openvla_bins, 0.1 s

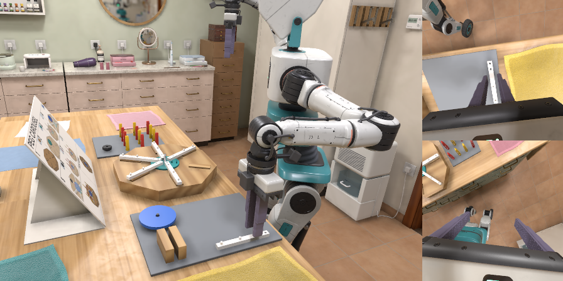R 80 -390 1456, -5 92 38, 17 -37 91, 128. L 108 220 828, -4 93 38, 41 36 -84, 27. Base. Camera 1442, 5 -92 -38

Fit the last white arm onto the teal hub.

128 128 128 128 128 128 255 128 128 128 128 128 128 53 128 128 128
